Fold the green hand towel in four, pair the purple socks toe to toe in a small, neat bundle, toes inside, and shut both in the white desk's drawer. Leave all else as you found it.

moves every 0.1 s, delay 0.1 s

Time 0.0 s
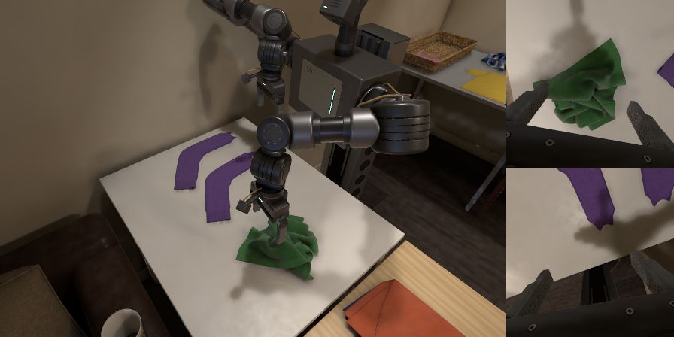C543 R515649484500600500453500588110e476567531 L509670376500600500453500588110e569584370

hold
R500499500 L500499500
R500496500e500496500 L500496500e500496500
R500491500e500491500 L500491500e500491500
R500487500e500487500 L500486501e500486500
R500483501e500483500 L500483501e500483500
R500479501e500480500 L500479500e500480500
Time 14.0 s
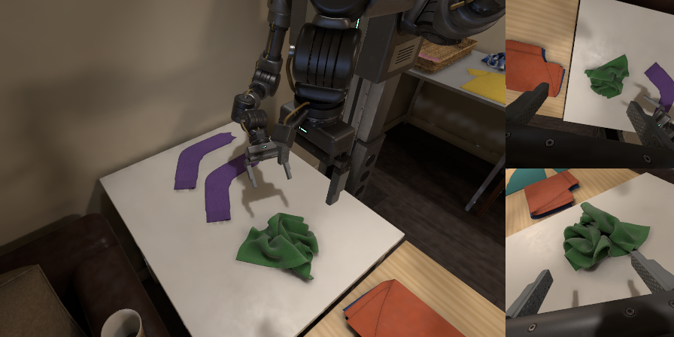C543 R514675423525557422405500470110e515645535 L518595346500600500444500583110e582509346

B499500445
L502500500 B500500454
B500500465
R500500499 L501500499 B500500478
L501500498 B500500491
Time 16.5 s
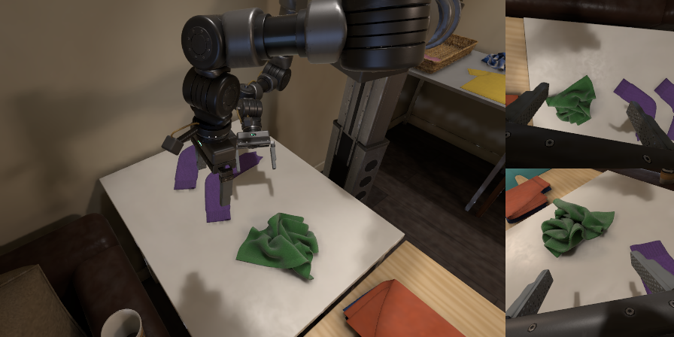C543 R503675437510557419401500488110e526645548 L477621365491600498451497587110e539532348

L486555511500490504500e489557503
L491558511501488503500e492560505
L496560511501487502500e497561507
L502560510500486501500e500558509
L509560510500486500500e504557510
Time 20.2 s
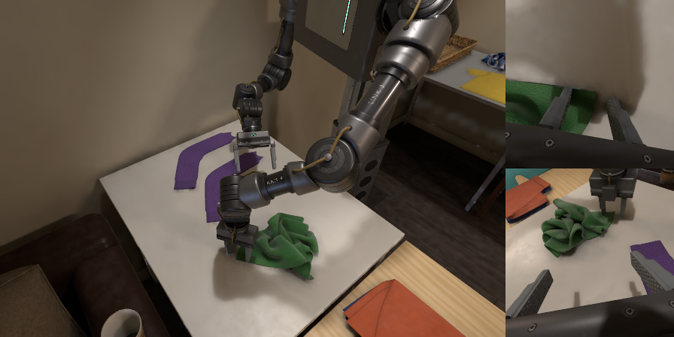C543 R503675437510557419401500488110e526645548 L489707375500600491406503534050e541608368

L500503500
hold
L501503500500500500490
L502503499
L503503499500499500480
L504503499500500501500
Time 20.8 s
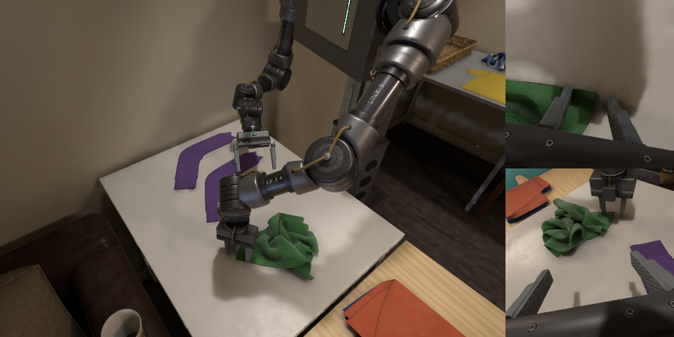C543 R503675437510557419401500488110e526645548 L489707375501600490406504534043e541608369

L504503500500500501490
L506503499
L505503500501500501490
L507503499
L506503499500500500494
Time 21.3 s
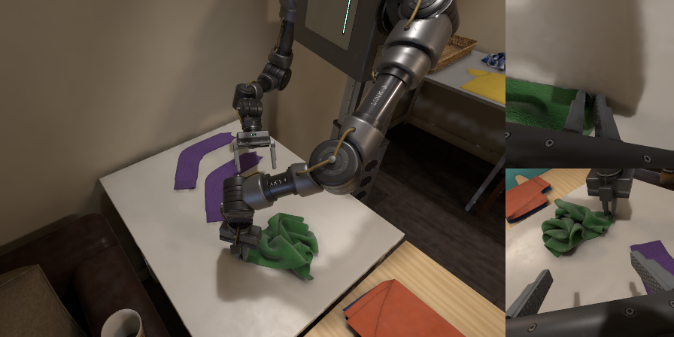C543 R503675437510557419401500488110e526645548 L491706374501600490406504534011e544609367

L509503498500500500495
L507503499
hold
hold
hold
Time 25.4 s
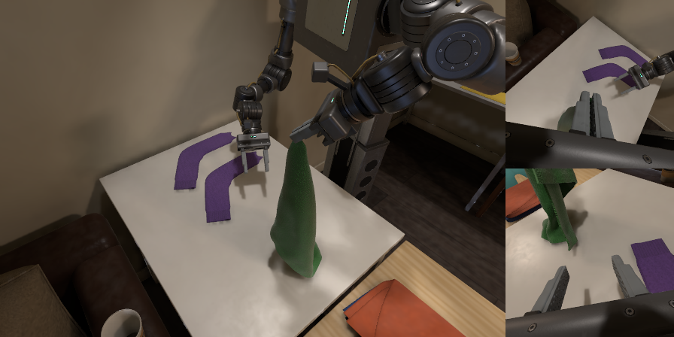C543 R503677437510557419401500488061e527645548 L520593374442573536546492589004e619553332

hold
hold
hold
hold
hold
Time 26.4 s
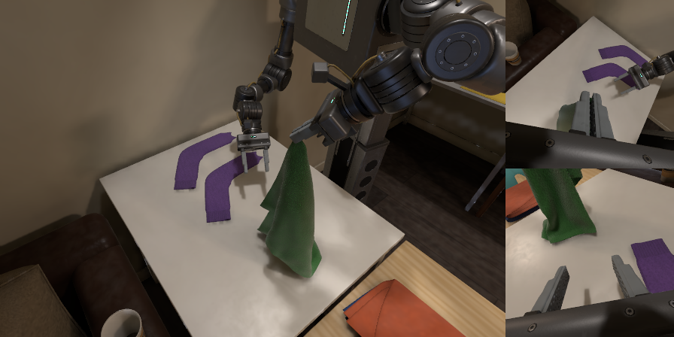C543 R504677437510557419401500488061e527645548 L520593374442573536546492589004e619553332

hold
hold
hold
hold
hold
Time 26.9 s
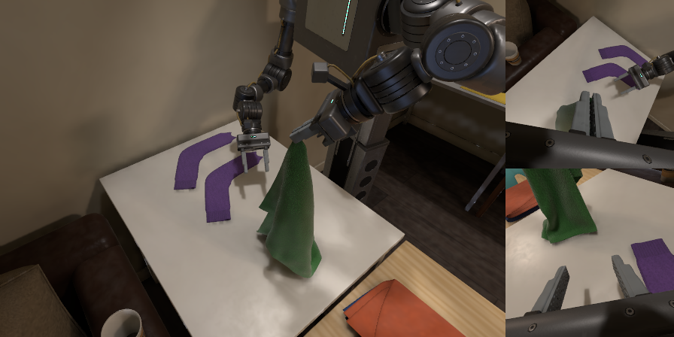C543 R504677437510557419401500488061e527645548 L520593374442573536546492589004e619553332

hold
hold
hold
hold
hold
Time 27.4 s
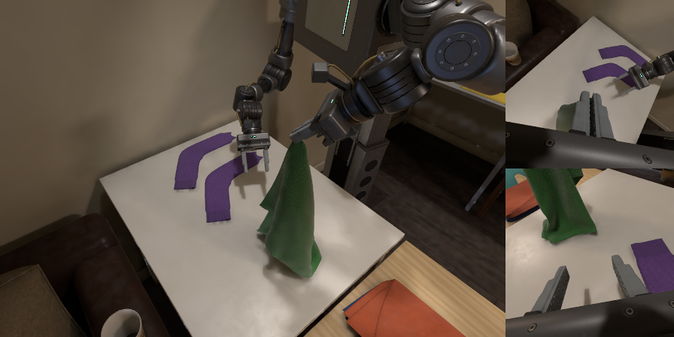C543 R504677437510557419401500488061e527645548 L520593374442573536546492589004e619553332

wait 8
R499497497499497500500
R498494492499495501497
R495490484498491503500
R494486477497488505500
R492484473497486506500
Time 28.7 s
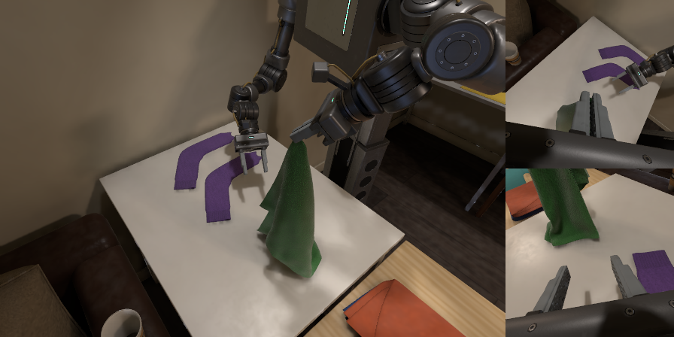C543 R502674432516556419402497478058e522644545 L520593374442573536546492589004e619553332

R492483472497485506497
R492483473497485506500
R493483473497484506500
R493482473497484506500
R492482473496485506497
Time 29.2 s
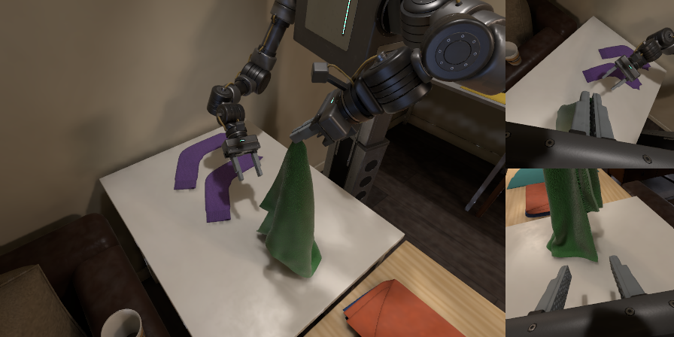C543 R498665416533554423414483451055e500635525 L520593374442573536546492589004e619553332

R492482473496485506500
R492483473497485506500
R492483474497485506500
R493485477497486505500
R495488482498490504500
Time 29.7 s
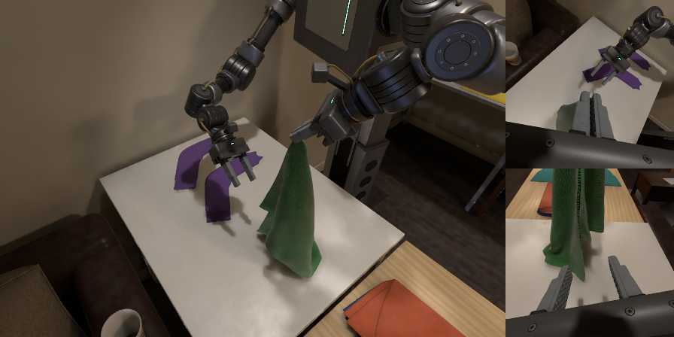C543 R494657404546553429430473434052e488624510 L520593374442573536546492589004e619553332

R497492489499494503500
R498496495499497502500
hold
hold
hold
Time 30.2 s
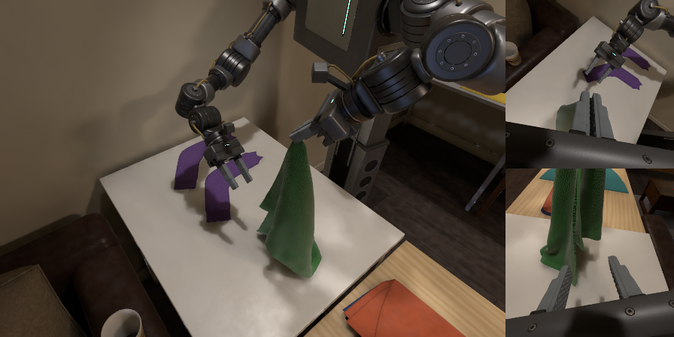C543 R493654400550554432437469429052e484615501 L520593374442573536546492589004e619553332

hold
hold
hold
hold
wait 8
R507503496500499501494
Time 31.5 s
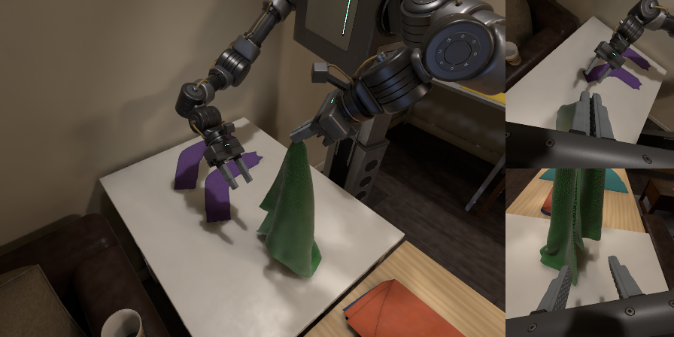C543 R493654400550554432437469429052e484615501 L520593374442573536546492589004e619553332

R515507491501499501480
R524512485501499502500
R529516481500499502500
R528517480500499502500
R522516481500499501486
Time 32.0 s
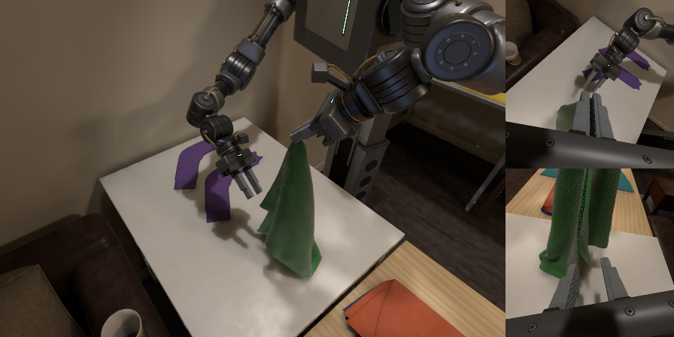C543 R504661392550556434440468427032e490616495 L520593374442573536546492589004e619553332

R514513486500500501500
R508508491500500501482
R504504496
R501501498
R501501499
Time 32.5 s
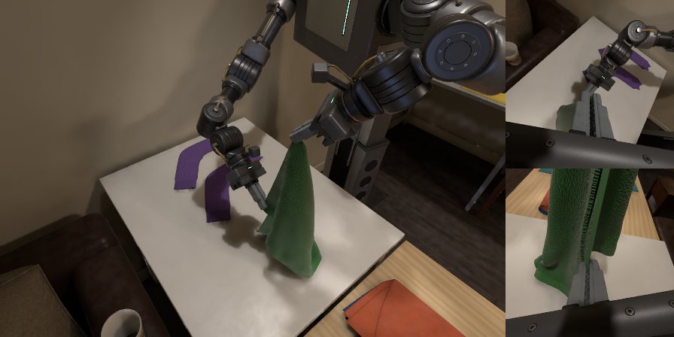C543 R509665387550556434440467427003e494615490 L520593374442573536546492589004e619553332

hold
hold
hold
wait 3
R497493497499501500500 L502499496
R492484493497503501500 L504498491500500501500
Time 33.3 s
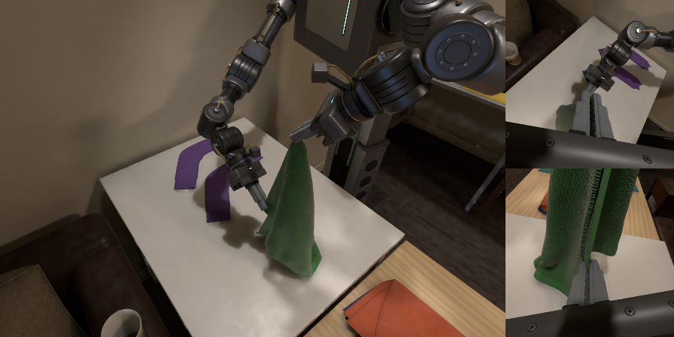C543 R509665387550556434440467427003e494615490 L520593374442573536546492589004e619553332

R486471487495505502500 L508497484500500502500
R481461482493506502500 L511497479500501503500
R478453479491507503500 L513496475500501503500
R476451478490508503500 L513496472501500504500
R475450477490508503500 L513496472501500504500
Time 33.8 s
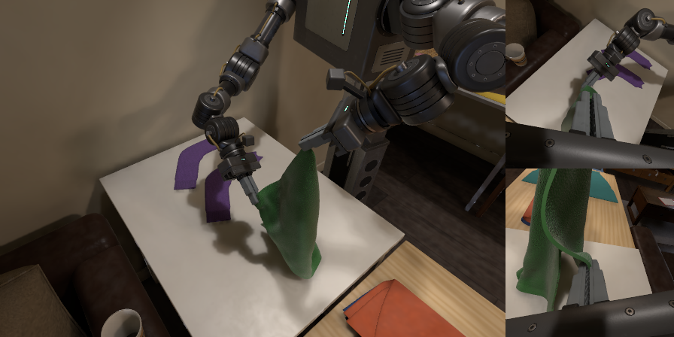C543 R501649380542551425436459436003e491613490 L524592365440571537547494588004e628548335

R475450477490508503500 L513496472500500504500
R475449477490508504500 L513496472500501503500e515493508
R475450478490508503500 L513496472500501503500
R476449477490508503500 L512496472500500503500
R476449477490508503500e499485488 L513496472500500503500
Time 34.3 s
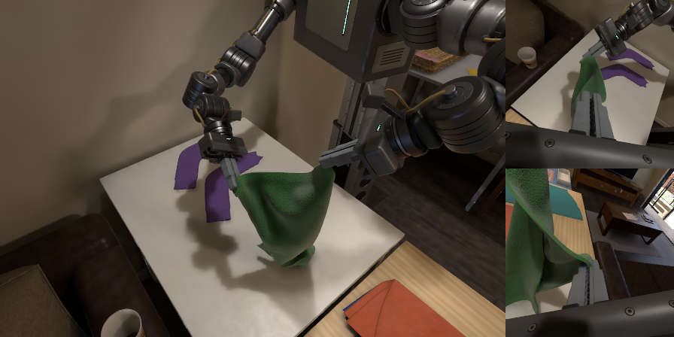C543 R489624368528539413431445453003e488607487 L531590350436567538548496588004e638542340

R475449478490508504500e498483488 L513496473500500504500
R475450479490508503500e492479490 L513496473500500504500
R476451480491508503500e491477491 L512496474500500503500
R478455481491508503500e492477491 L511496475500501503500
R483465486493506502500e493481494 L508497481
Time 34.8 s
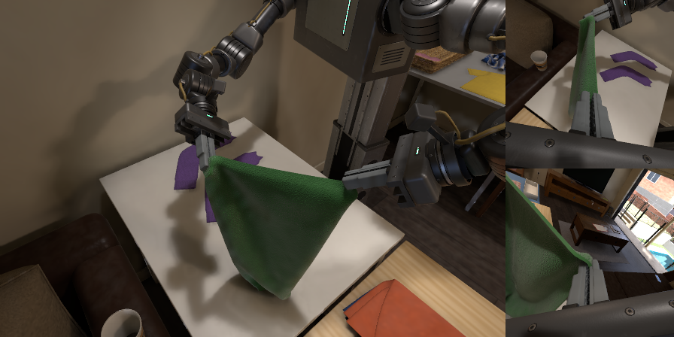C543 R476598357514525404429435472003e484597481 L537588336432562538548499588004e641539342

R488477491495504502500e495487496 L506498488500500501500
R493488496 L504499495
R497496500
L501500500
hold
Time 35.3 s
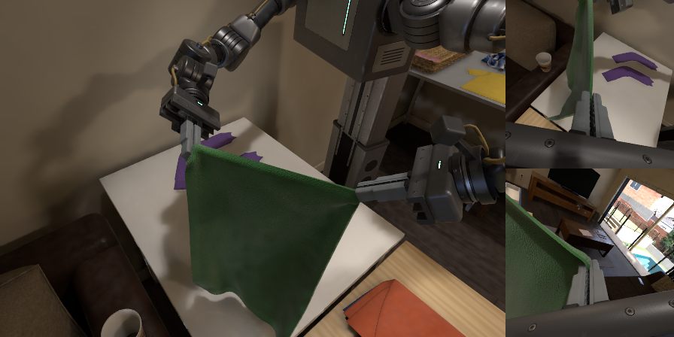C543 R471587352508519402430431481003e483590478 L540587330431561539549500587003e642539343

hold
L501500500
hold
hold
hold
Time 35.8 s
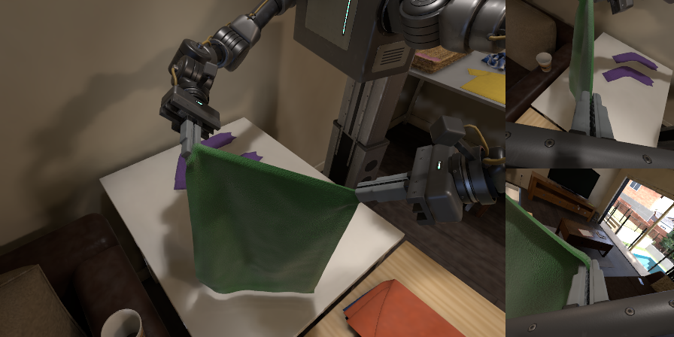C543 R471587352508519402430431481003e483590478 L539587330431561539549500587003e641539342

hold
hold
hold
hold
hold
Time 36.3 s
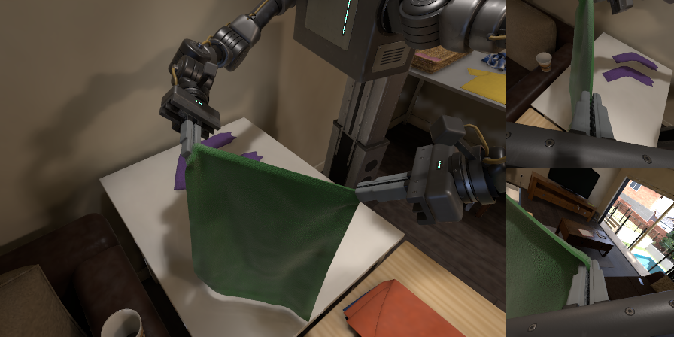C543 R471587352508519402430431481003e483590478 L539587330431561539549500587003e641539342

hold
hold
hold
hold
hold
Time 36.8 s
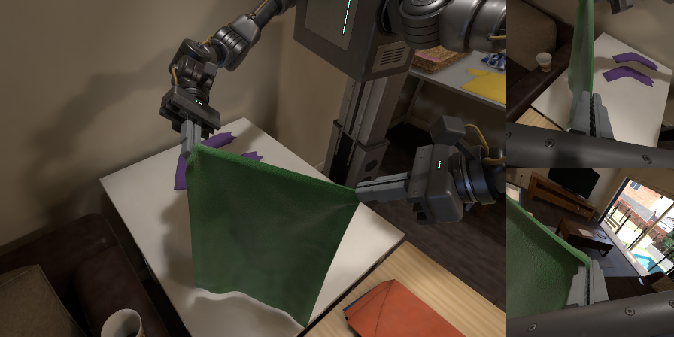C543 R471587352508519402430431481003e483590478 L539587330431561539549500587003e641539342

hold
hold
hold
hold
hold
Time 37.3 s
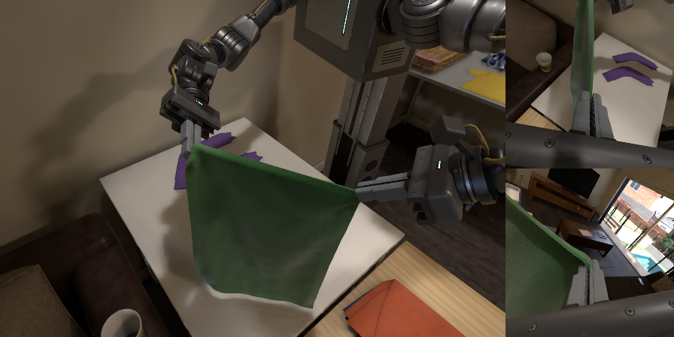C543 R471587352508519402430431481003e483590478 L539587330431561539549500587003e641539342

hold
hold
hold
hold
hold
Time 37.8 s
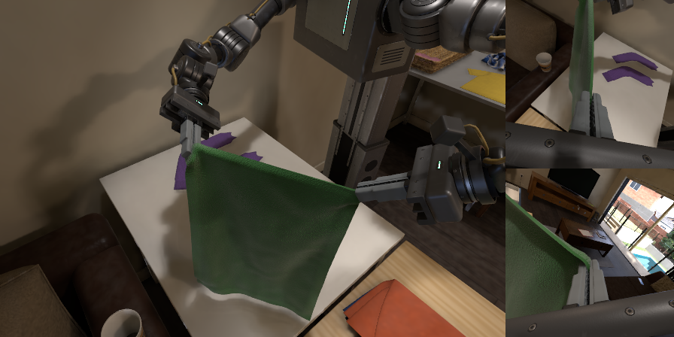C543 R471587352508519402430431481003e483590478 L539587330431561539549500587003e641539342

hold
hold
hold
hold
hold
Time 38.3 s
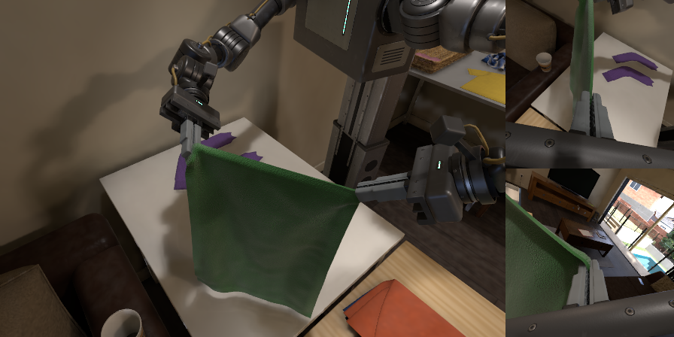C543 R471587352508519402430431481003e483590478 L539587330431561539549500587003e641539342

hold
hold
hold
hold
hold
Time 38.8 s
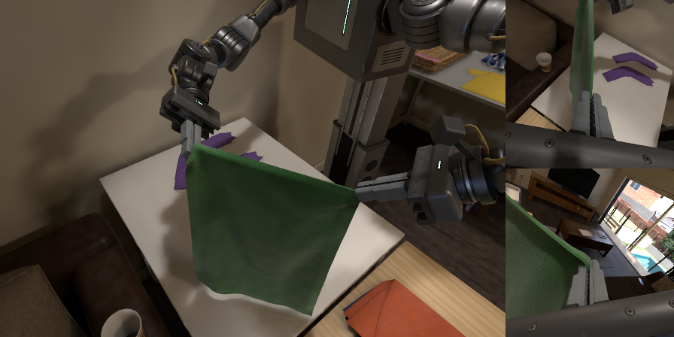C543 R471587352508519402430431481003e483590478 L539587330431561539549500587003e641539342

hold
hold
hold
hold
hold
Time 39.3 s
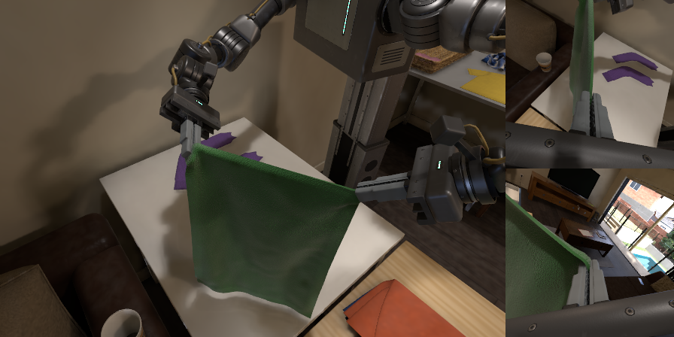C543 R471587352508519402430431481003e483590478 L539587330431561539549500587003e641539342

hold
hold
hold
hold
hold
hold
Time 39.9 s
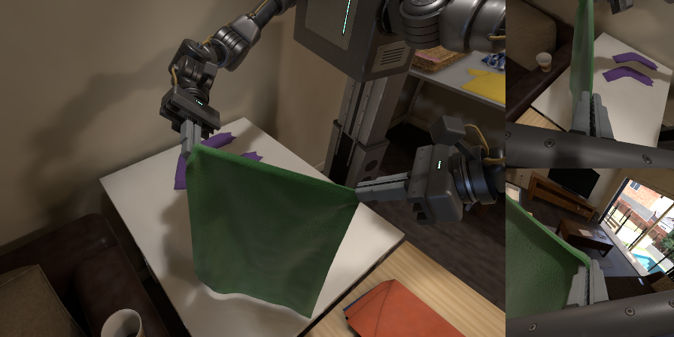C543 R471587352508519402430431481003e483590478 L539587330431561539549500587003e641539342

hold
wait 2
R500505508500501497500 L502504507501502501500
R503510515499502494500 L504510514501504502500
R507519525499503490500 L507518525502506502500
R510527534500503487500 L509525534503508503500
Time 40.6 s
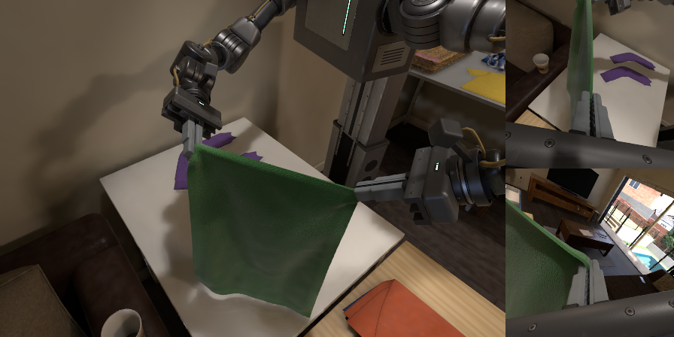C543 R472589354508518402427434482003e483594481 L540589332431559541551500586003e642539343

R512534540502503488500 L511532540503508502500
R513538541504503491500 L512536541501507500500
R512541540506503493500 L512539540500505498500
R512543540508503495500 L513541540499504497500
R512544540509504496500 L513542540499504496500
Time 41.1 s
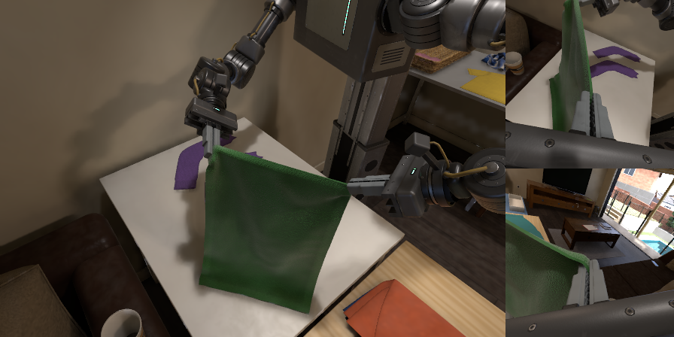C543 R479607374505523403416449484003e489619500 L546607352436557551561498579003e644539344

R513544540509504497500 L513542540499504496500
R513544540508503497500 L513542540498503496500
R512543540508502498500 L513542540496503496500
R512543540508503499500 L513542540495503496500
R512543540508503499500 L513542540494502497500
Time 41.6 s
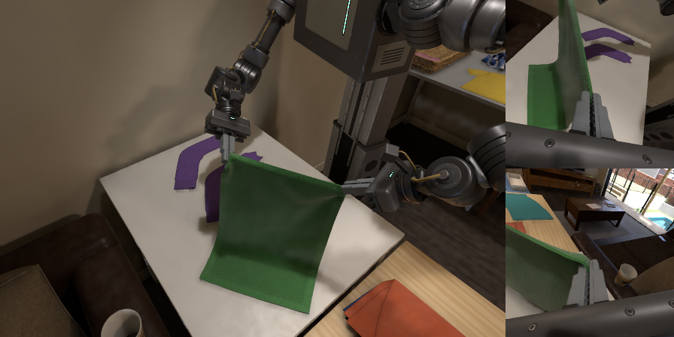C543 R484626392501535406413454482003e495629514 L551627370441562553565497576003e641542342

R513542539507502500500 L513541539493501497500
R513541538507502500500 L513540539493501497500
R512541538507503500500 L513540539494502497500
R512541537507503500500 L513540538494502497500
R512541538508503501500 L513541538493501497500
